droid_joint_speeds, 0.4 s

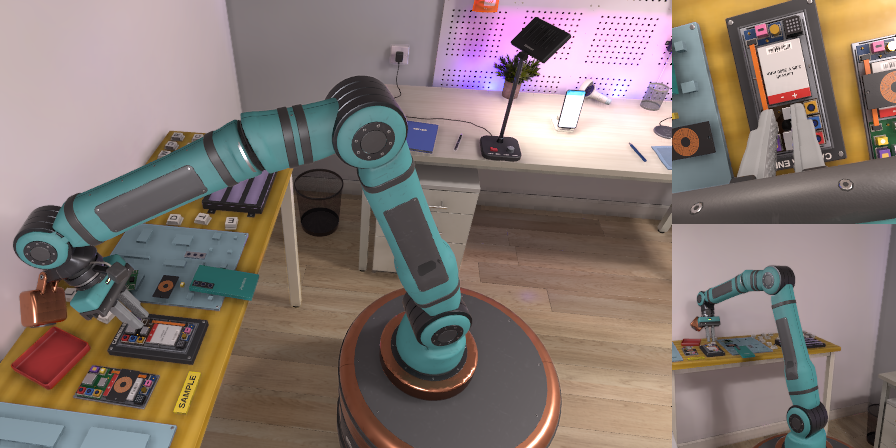R joints -31 16 94 8 93 19, 601 364 56, -41 -8 -91, -19 98 0, 14. Camera 63 769 809, 24 -70 -67, -95 -32 0

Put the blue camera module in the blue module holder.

[-0.03, 0.03, -0.01, 0.01, -0.02, 0.03, 0.88]
